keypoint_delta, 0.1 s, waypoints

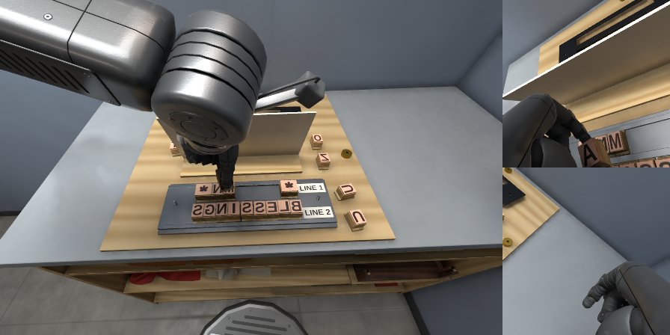R 436 165 190, 0 100 0, -5 0 100, 25, tips 15 19 124, 15 75 125, 7 43 74, -10 40 66, -22 39 59. L -55 285 219, -1 99 -13, 36 -12 -92, 14, tips 15 -27 124, 16 -67 125, 6 -45 63, -11 -43 56, -22 -42 51. Base. Head 7 42. Camera 1271, -2 77 63, 100 2 0

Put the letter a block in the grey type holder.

R499500500500500505501500496t500500500i500499500m500500500l500500500 L525508506496500510509498485t501489498i501512497r500500500l501501501 B500499500 E499500
